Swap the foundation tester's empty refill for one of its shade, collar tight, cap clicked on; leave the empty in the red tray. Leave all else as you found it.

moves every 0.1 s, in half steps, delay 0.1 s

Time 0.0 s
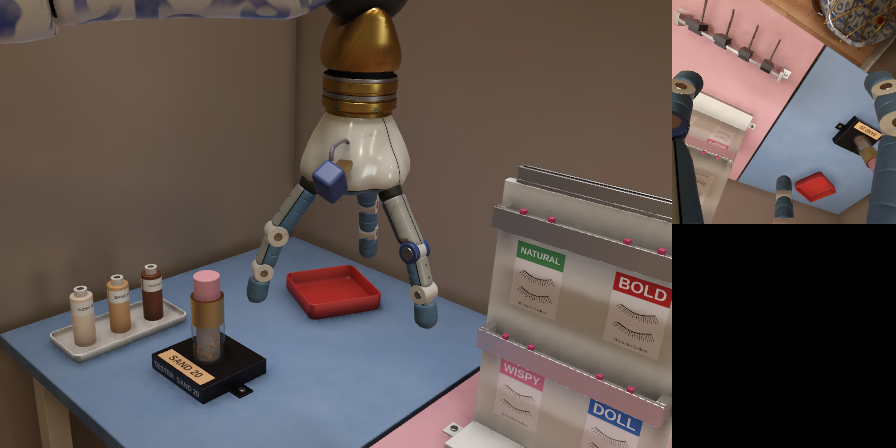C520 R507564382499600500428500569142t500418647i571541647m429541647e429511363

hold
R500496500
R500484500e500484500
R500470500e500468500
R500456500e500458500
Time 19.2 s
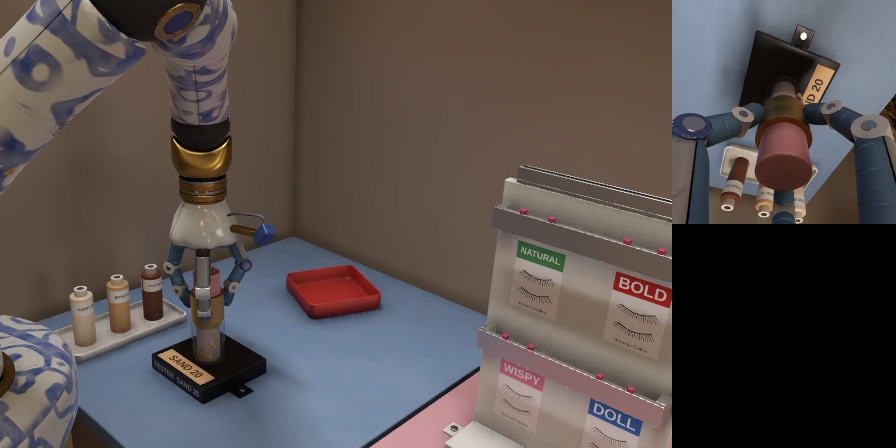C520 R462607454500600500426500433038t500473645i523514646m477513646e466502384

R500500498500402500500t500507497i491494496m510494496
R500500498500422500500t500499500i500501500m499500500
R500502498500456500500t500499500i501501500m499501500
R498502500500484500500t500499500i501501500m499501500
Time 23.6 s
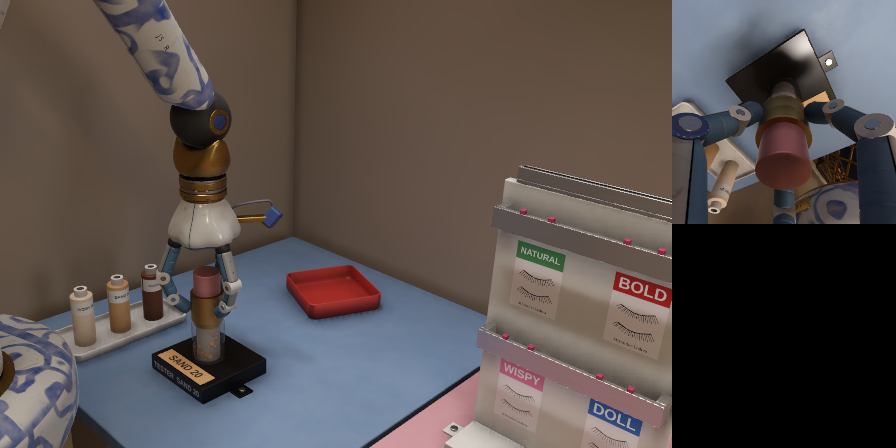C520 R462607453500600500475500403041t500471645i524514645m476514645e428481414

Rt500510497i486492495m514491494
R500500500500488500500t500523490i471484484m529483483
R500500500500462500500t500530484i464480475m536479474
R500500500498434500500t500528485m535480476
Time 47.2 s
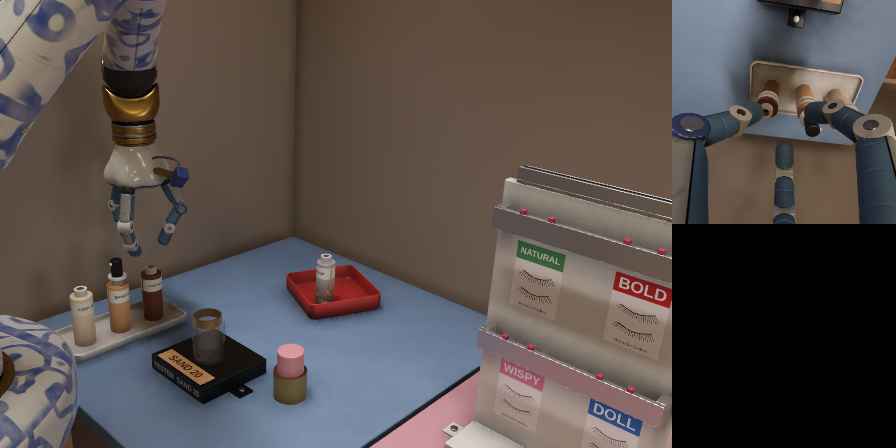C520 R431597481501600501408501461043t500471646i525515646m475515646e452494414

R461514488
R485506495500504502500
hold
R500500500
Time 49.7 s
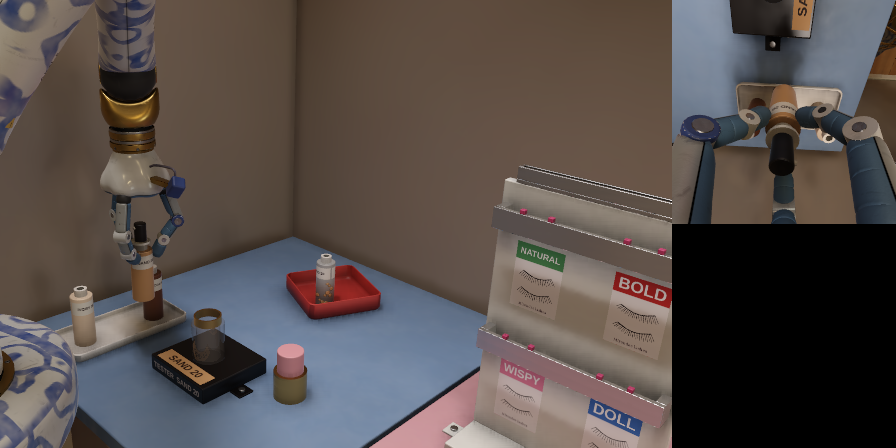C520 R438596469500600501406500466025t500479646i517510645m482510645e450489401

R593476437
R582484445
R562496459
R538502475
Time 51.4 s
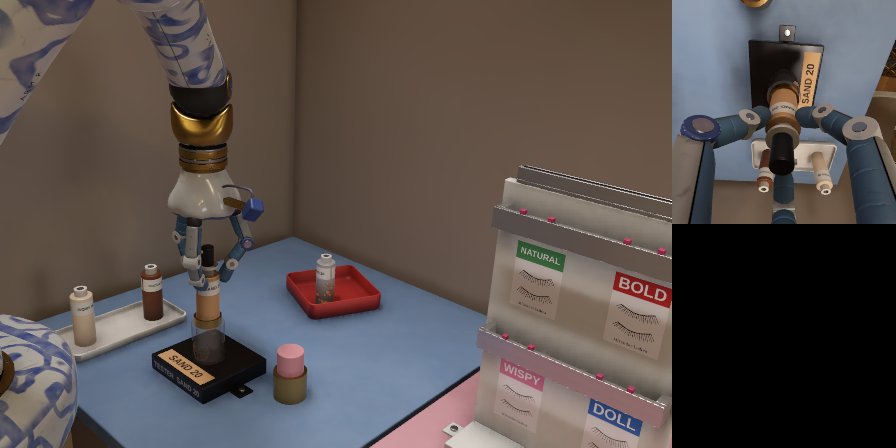C520 R462599453500600500406500466025t500479646i517510645m482510645e455492385

R500548500
R500530500
R498514498
hold
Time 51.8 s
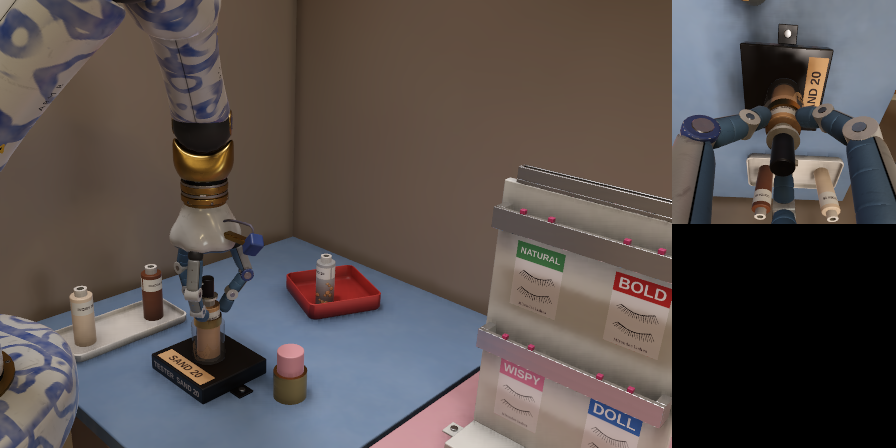C520 R462609453500600500406500466025t500479646i517510645m482510645e460496389

Rm517493492
hold
Rt500510496i487493494m513495495
Rt500503499i496497498m505498499
Rt500499500i501500500m499500500
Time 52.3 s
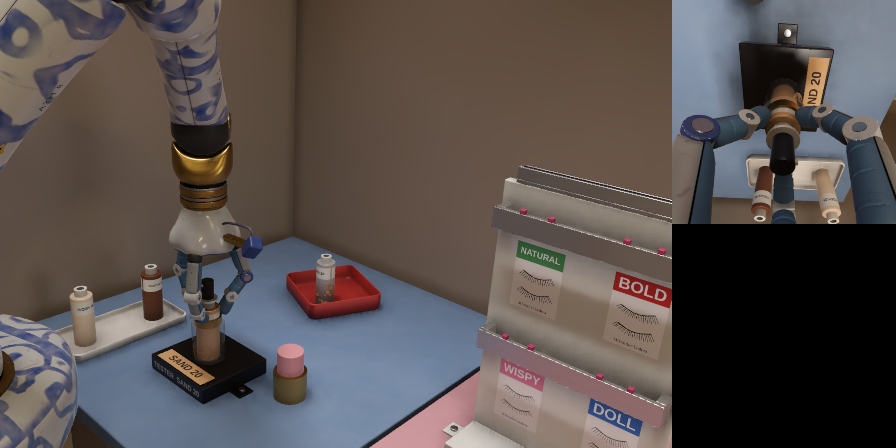C520 R462609453500600501406500466025t500478646i517510645m482510645e460496389

Rt500499500i501501500
Rt500499500i501501500m498501500
hold
R502498500t500498500i501501500m497502501
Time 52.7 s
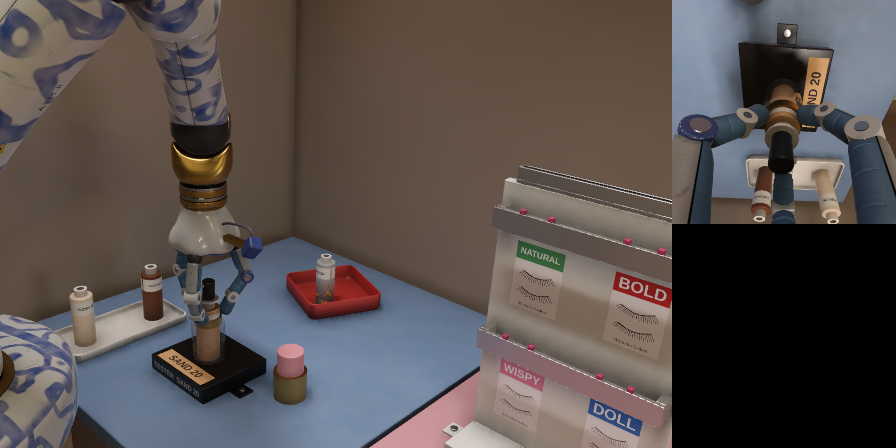C520 R462609453500600501406500466029t500476646i519510646m482510644e460496389

R502482500t500491500i508505500m491506502e496498490
R500460500t500488500i511507501m486509502e487490482
R500432500498492500500m490507501e473480472
R504414499498484500500i506504500m495503500e467478463
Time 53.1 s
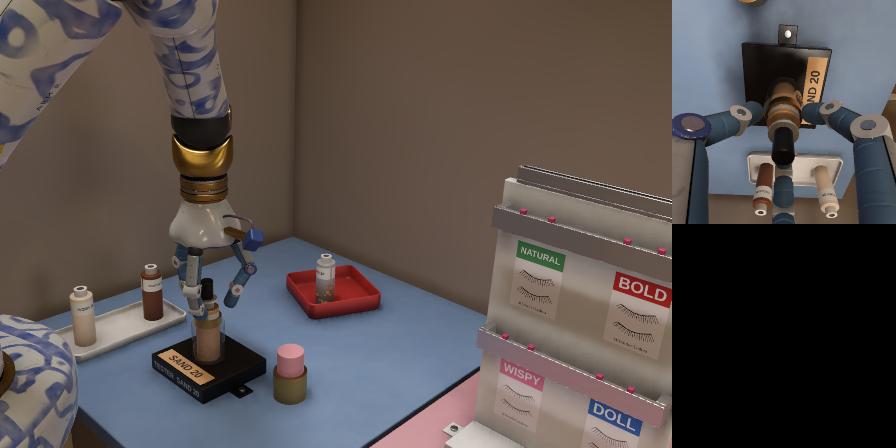C520 R462605453500600500406500466045t500468646i525514646m474515646e458495387

R519414493500478500500i503502500m499501500e478488455
R539430481500474500500
R562478471500472500500
R575526467498470500500
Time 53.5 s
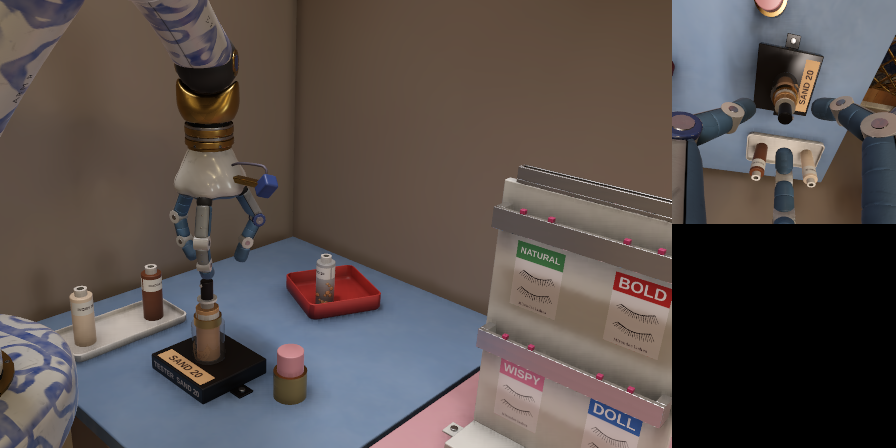C520 R465590452500600500411501454056t500464646i531518647m469518646e454492378

R577556466498470500500
R572566469500472500500
R564572471500472500500
R556574474500472498500
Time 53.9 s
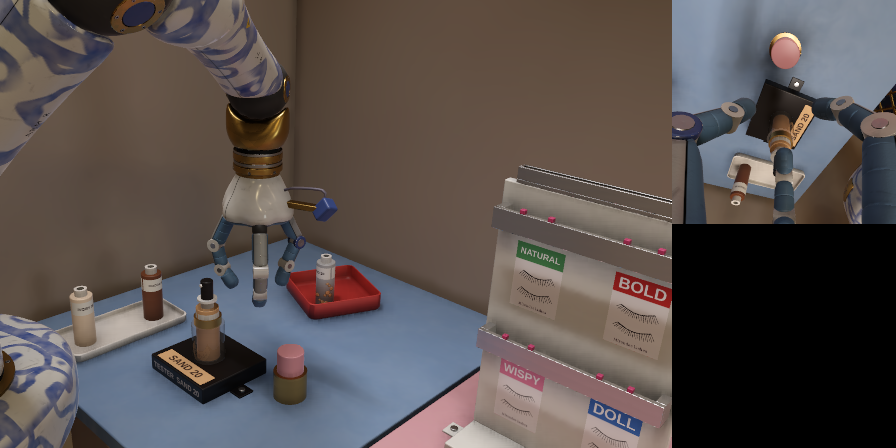C520 R482598445499600500424500435057t500464646i531518647m469518646e463502373

R538566483500474498500
R519550491500480498500
R508528497500490498500
hold
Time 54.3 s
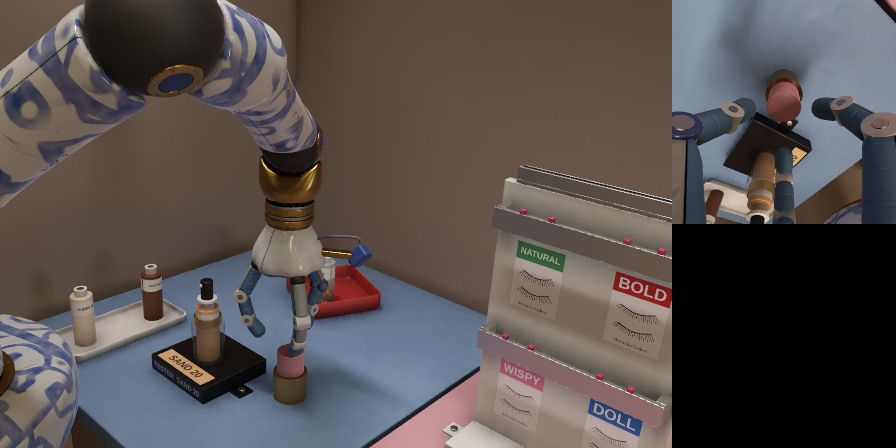C520 R490611441499600500437499422057t500464646i531518647m469518646e470511372

hold
hold
R504520499e510516498
R506542499
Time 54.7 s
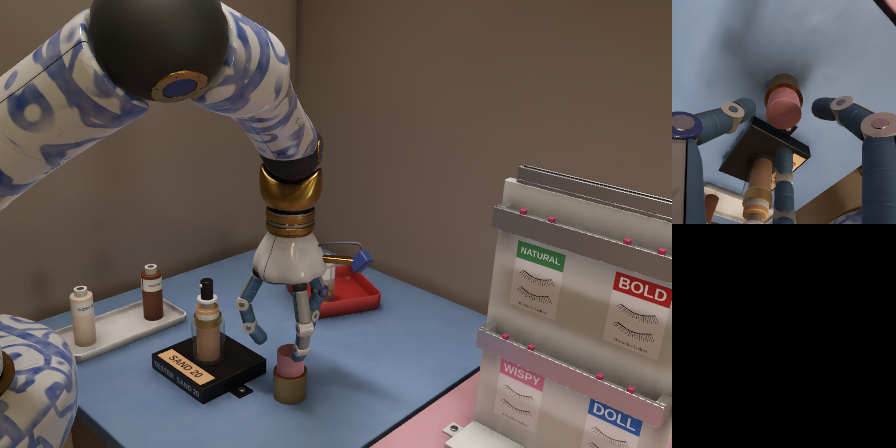C520 R490613441500600500438500421057t500464646i531518647m469518646e471512372

R504560499
R500566500t500502500i498499500m502499500
R500554500t500508500i493496500m507496500
R500532500t500503500i499499500m501499500
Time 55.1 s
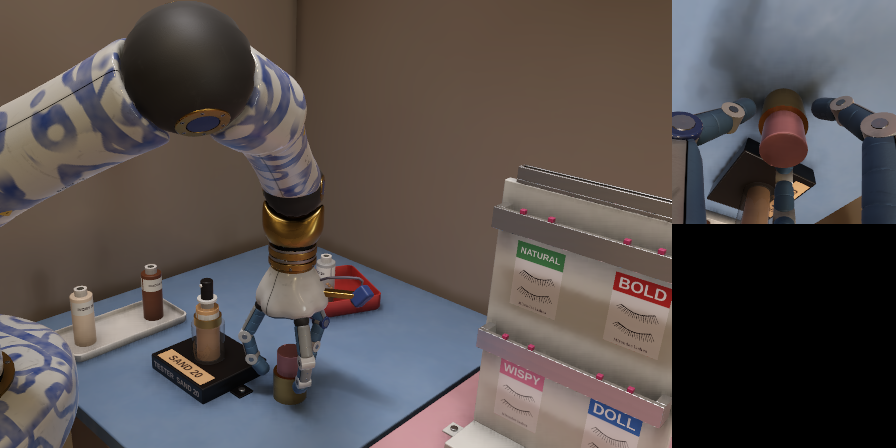C520 R491625441500600500438499421055t500465646i531518647m470518646e475518374

R500514500t500508498i489493497m511493497
Rt500501500i498499500m501499500
R500500500t500503501i496498501m503498501
Rt500507498i491495497m508495497
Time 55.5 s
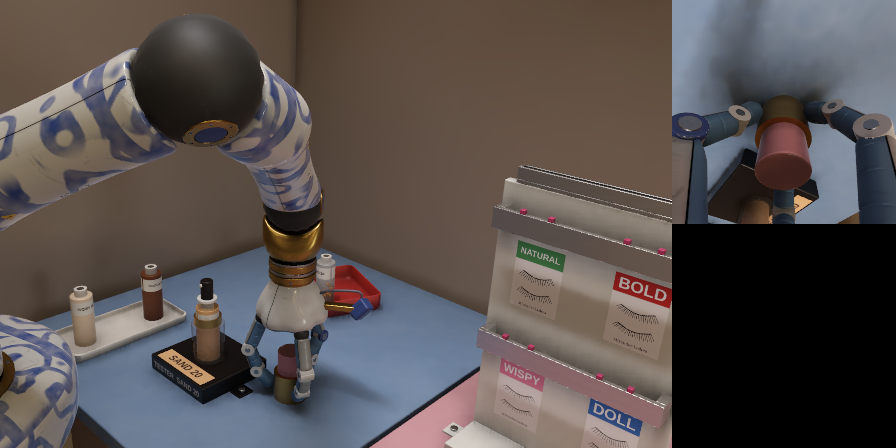C520 R491628441500600500438500421042t500470646i525514646m475514646e477520375

R500498500t500519492i476486487m524486488
R500488500t500529485i465480476m535480476
R500472500500498500500t500529485i465480476m535480476
R500446500500492500500i466481477m535480476e483478485
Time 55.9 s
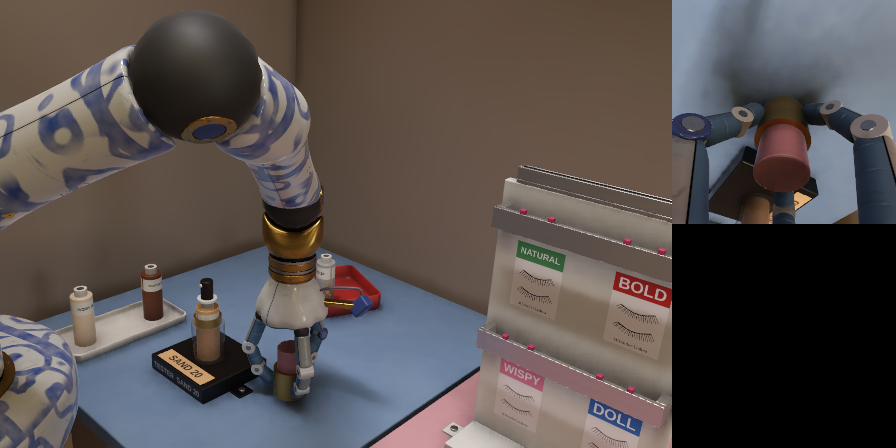C520 R491627441500600500438500421038t500473645i522513645m476514645e476520375

R498424500500486500500e476470478
R494410501500480500500t500527486e470462479
R487404506500474500500e469462483
R470406515500472502500
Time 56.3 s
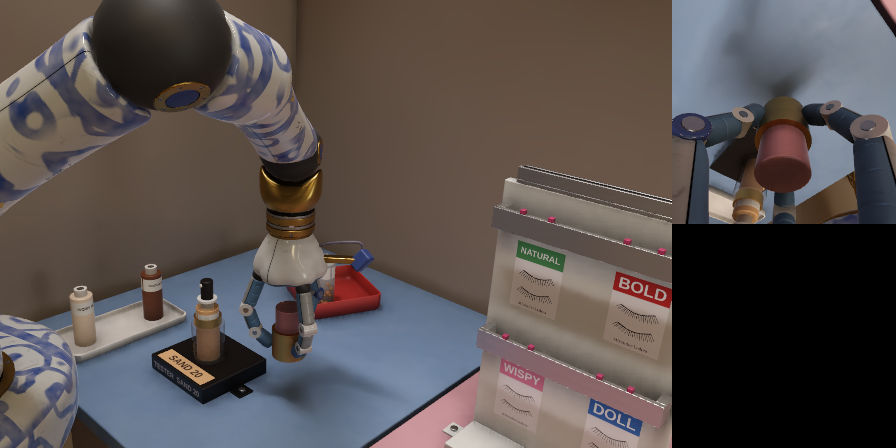C520 R491613441501600500446500416038t500473645i522513645m477514645e471513371

R451416523500472502500
R432432530500472500500
R419448536498472500500
R413462537498472502500
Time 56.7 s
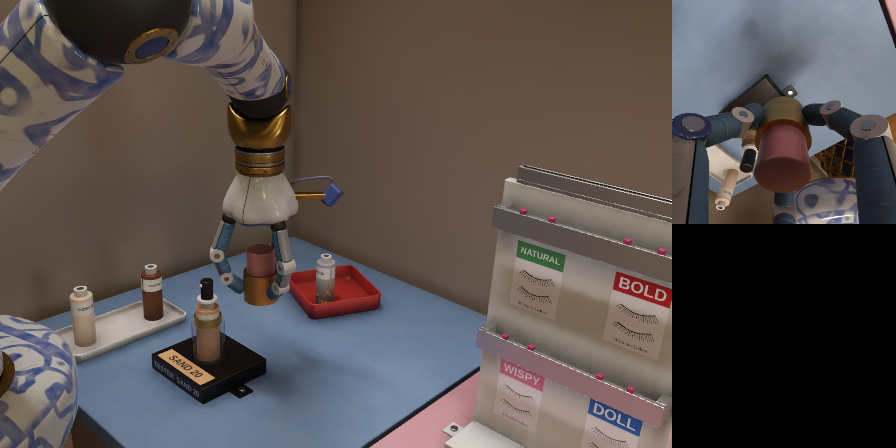C520 R479594446501600500467501406038t500473645i522513645m477514645e465505370

R417476537500472502500
R434494530500476502500
R455510520500482502500
R479512510500490502500
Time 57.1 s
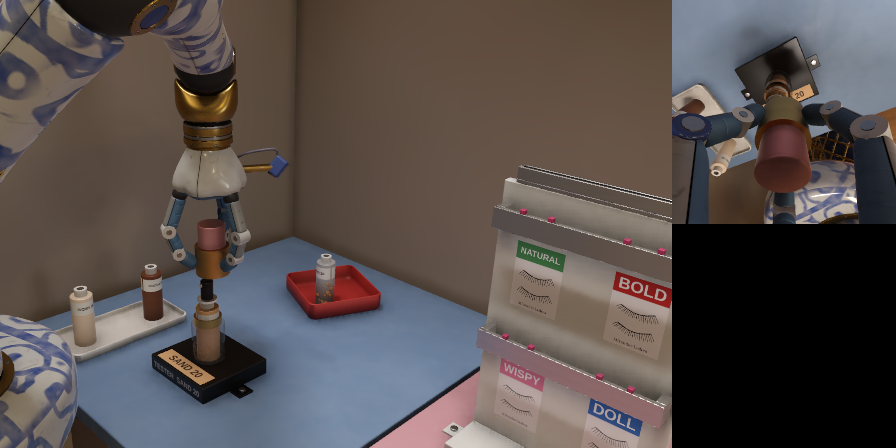C520 R463590453501600500485500401038t500473645i522513645m477514645e462501375

hold
R500500500
R500500500500500502500
hold
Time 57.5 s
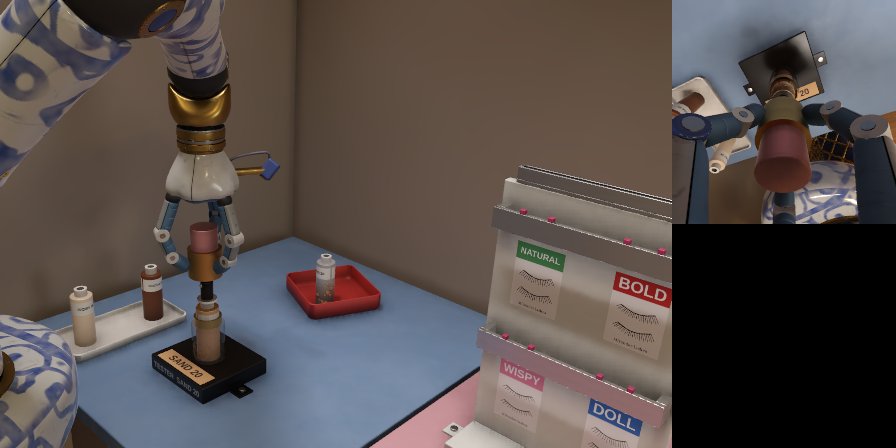C520 R462591453500600500488500401038t500473645i522513645m477514645e463501377

R500502500
R500516500m534478476
R500534500500502500500
R502544498
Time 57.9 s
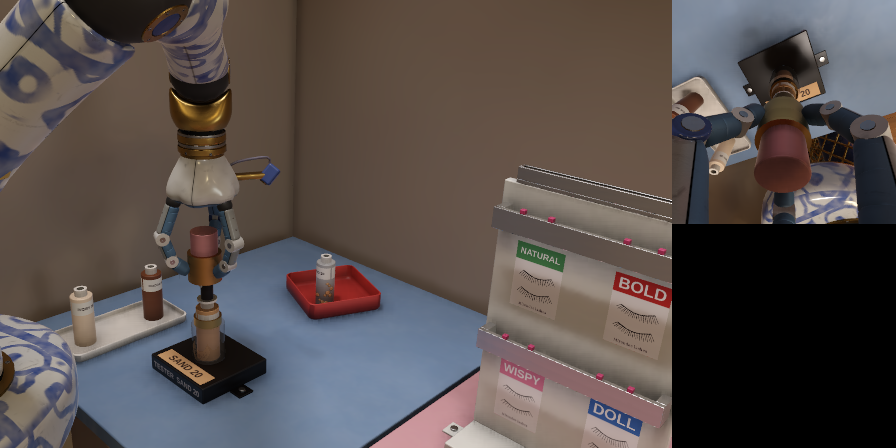C520 R462594453500600500488500401038t500473645i522513645m476514645e464502377

R500546500500502500500
R500540500
R500530500
R500520500
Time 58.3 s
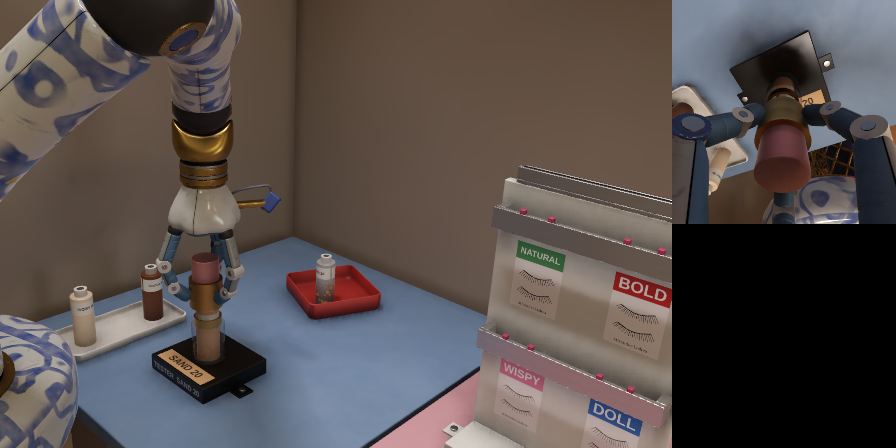C520 R462603453499600500487500401038t500473645i522513645m476513645e467505380

R500516500
R500514502
R500512500
R500506500
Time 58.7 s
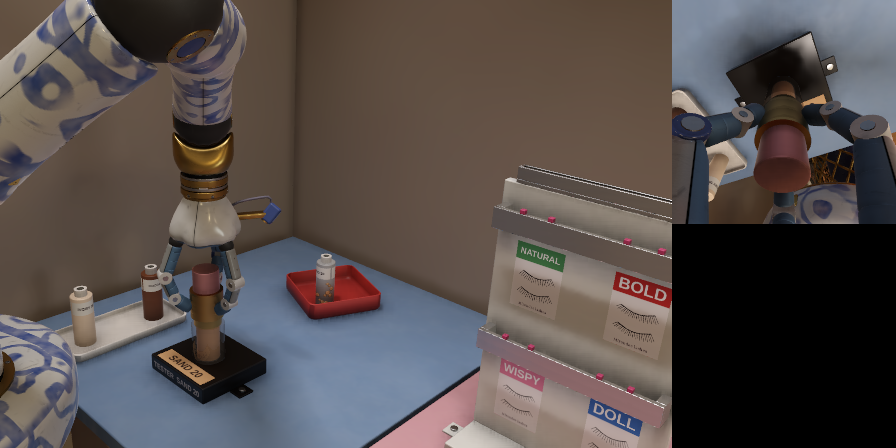C520 R462607453500600500486500401038t500473645i522513645m476514645e469506382

hold
hold
R500504500500530500500e496494503
R500504500500560500500
R500504500500584500500
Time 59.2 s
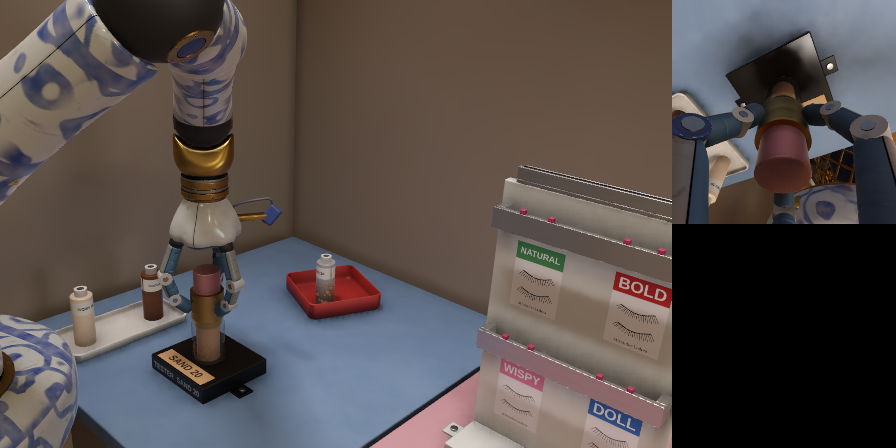C520 R462607453499600500479500402038t500473645i522513645m476514645e468506382

R500502500500600498500
R500502500500608498500
R500502500500610500500e468466526
R500502502500610500500
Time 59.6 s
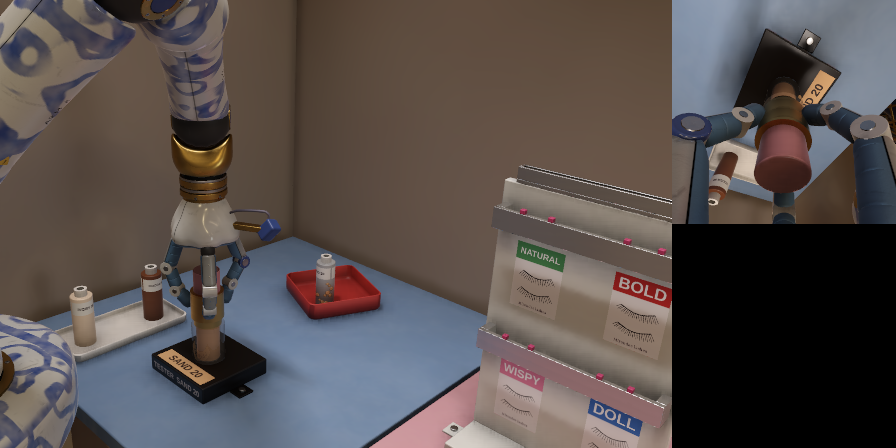C520 R462607453500600500422500438038t500473645i522513645m477514645e462498386

R500502502500610500500
R500502502500608500500i467480477
R502502502500608500500
R502502502500610500500
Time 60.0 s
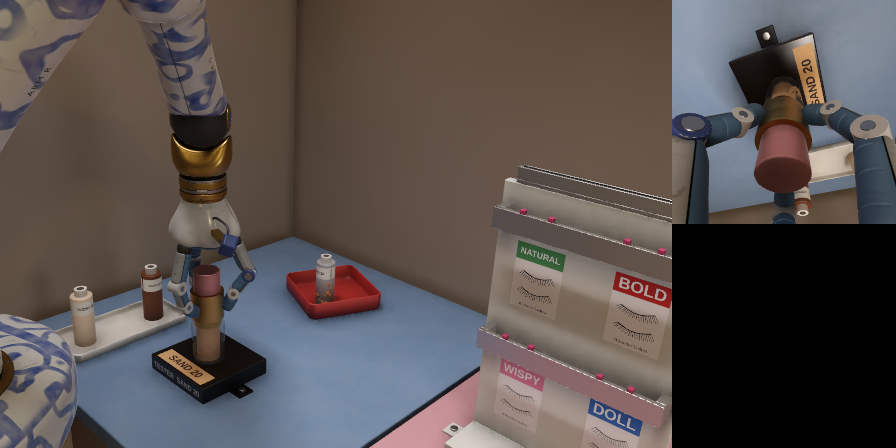C520 R462607453500600500401500512038t500473645i522513645m477514645e454491392

R502502502500610500500e468482526
R502502502500610500500
R502500502500610500500
R502500502500608500500
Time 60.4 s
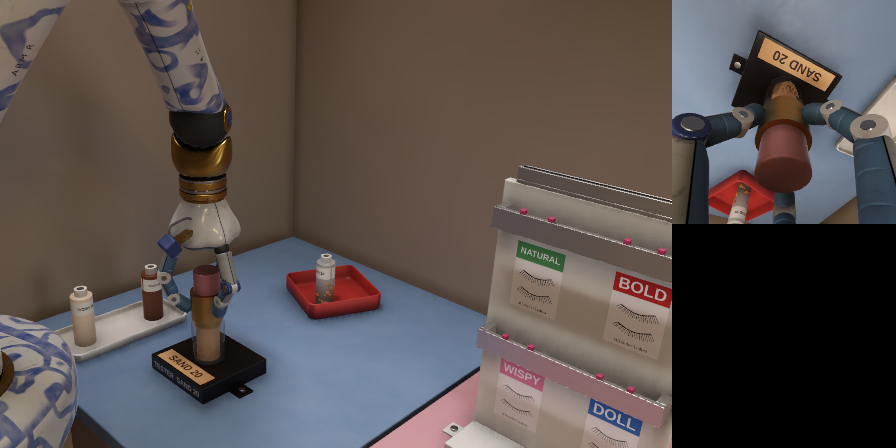C520 R462607453500600500439500579037t500473645i523513645m477514645e447487398

R502502500500608500500
R502500500502610500500
R502500500502610500500e481492518
R502500500500610500500
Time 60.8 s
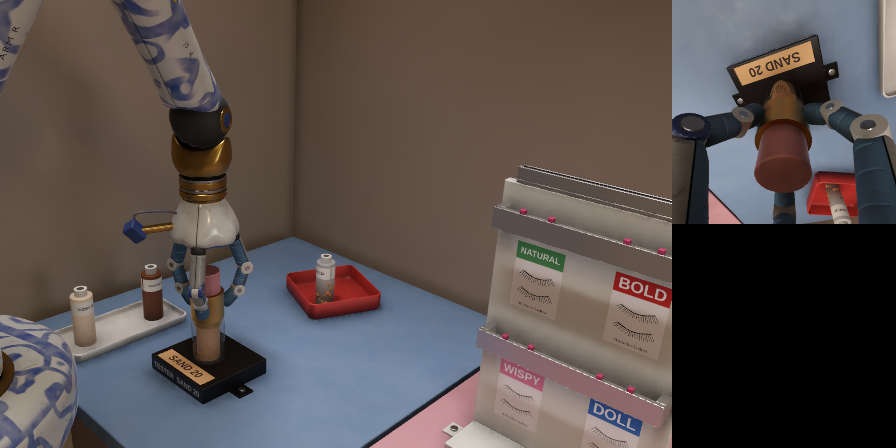C520 R462607454500600500514500599037t500473645i523513645m477514645e441484403

R502500500500608500500
R502500500500608500500
R502500500502608500500
R502500500502610500500
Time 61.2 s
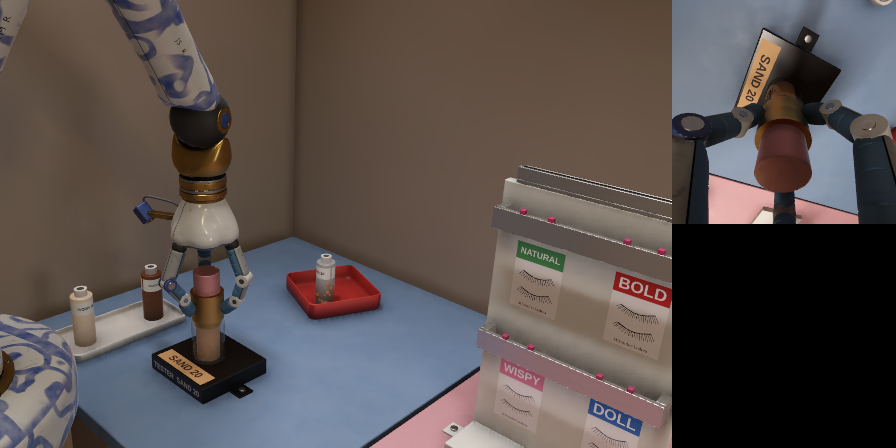C520 R462607454500600500580500560037t500473645i523512645m477514645e437483407

R502500500502608500500
R500500500500608500500
R500500500500608500500e490500510
R500500500502608500500
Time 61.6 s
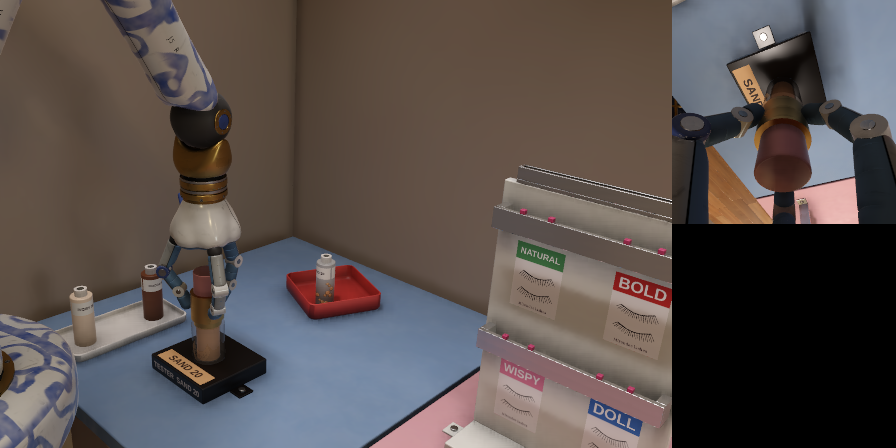C520 R462608453500600500599500484038t500473645i523512645m477514645e433482411

R500500500502608500500
R500500502500606500500i466482477m533477476
R500500502500606500500
R500500502502608500500
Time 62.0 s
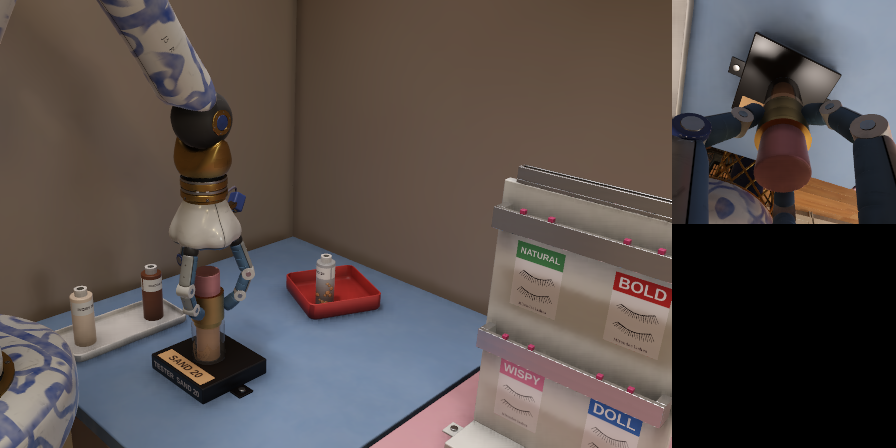C520 R462608453500600500558500418038t500473645i522513645m477514645e430482413

R500500502502606500500t500521491i474485485m527482484
R500500502500592500500t500507497i490494496m510493496
R500500502500574500500t500499500i501500500m500500501
R500500502500542500500t500499500i501500500m499500500
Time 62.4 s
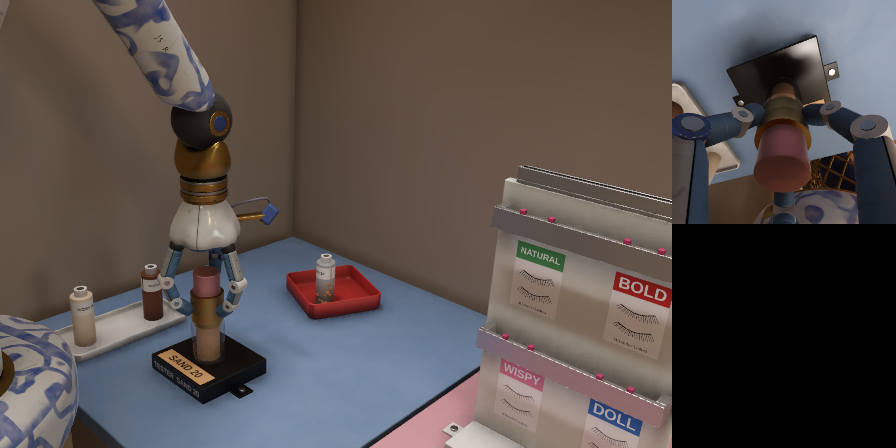C520 R462608453500600500494500400038t500473645i522513645m476514645e427482416

Rt500498500i501500500m499500500
R500500502500502500500t500498500i501501500m499500500
Rt500496500i502501500m497500500
Rt500498500i502501499m497500499
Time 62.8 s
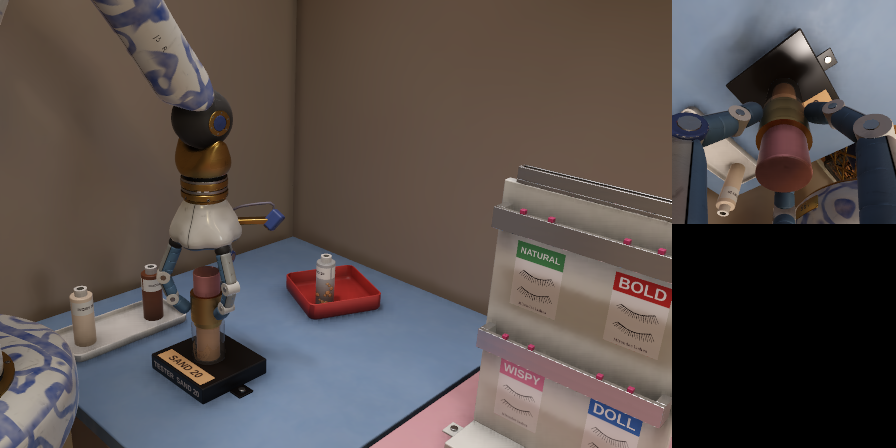C520 R462608453499600500468500405044t500470645i525515646m474516646e427482416

hold
R500500500500494500500i503501500m499501500
R500500498500470498500t500498501i503502501m499501501
R500500498500444498500i503502501m499502501e510500488
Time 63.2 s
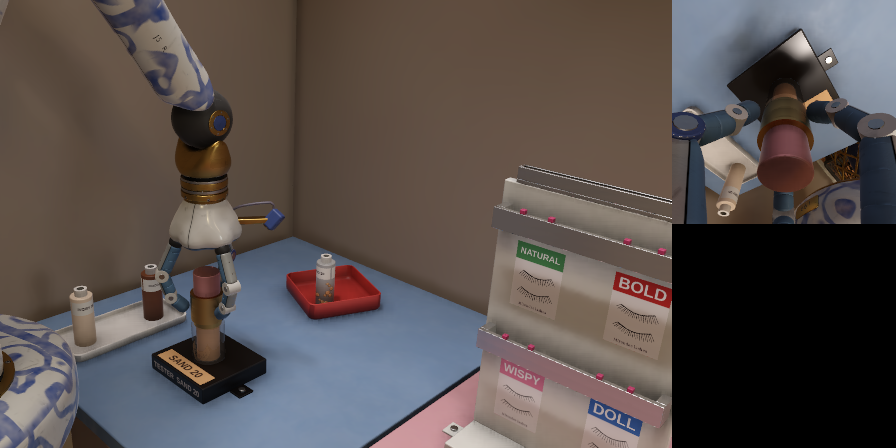C520 R462608454499600500469500405048t500468645i527516645m471516645e427482416

R500500500500418500500t500497501m499501501
R500500500498400500500
R500500500498394500500
R500500500500394500500i501500500m499500500
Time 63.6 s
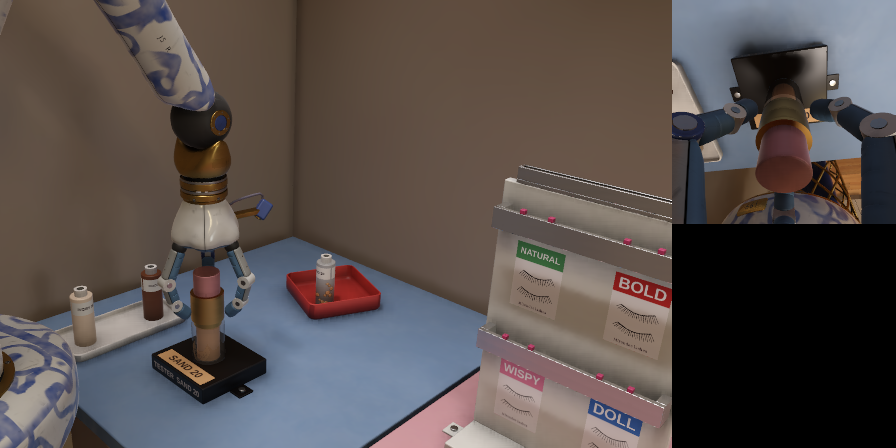C520 R462608454500600500525500403053t500465646i530517646m470517647e429482414

R500500500500392500500
R500500500500392500500
R500500500500392500500
R502500500500394500500e519502482
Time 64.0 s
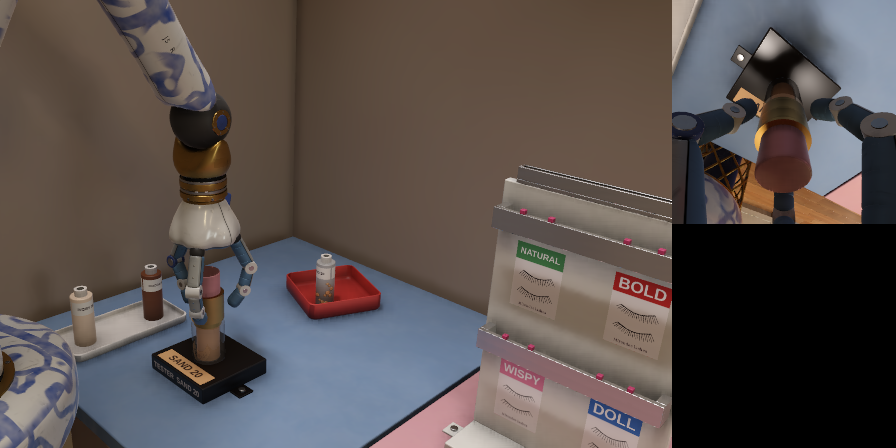C520 R462608454500600500586500450055t500465646i530517646m469517647e431482412

R500500500500394500500
R500500500498392500500
R500500498498392500500
R500500500500392500500
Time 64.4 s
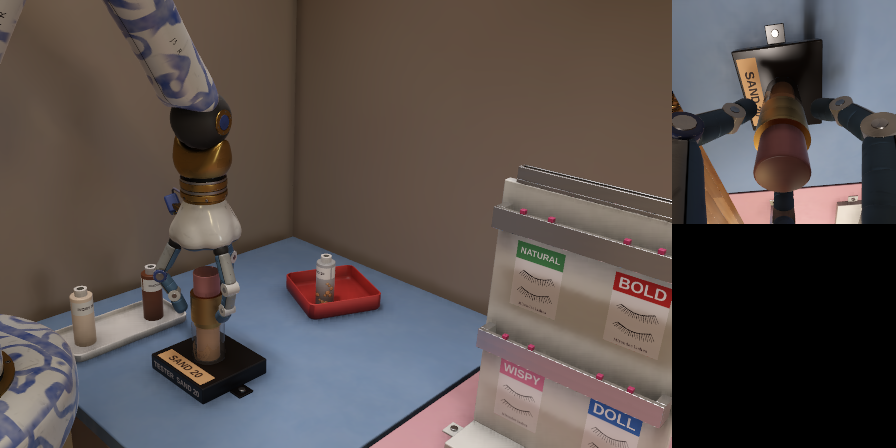C520 R462608454500600500599500516055t500465646i530517646m469517647e435483409

R500500500500392500500e523506478
R500500500500394500500
R500500500500394500500
R500500500498392500500
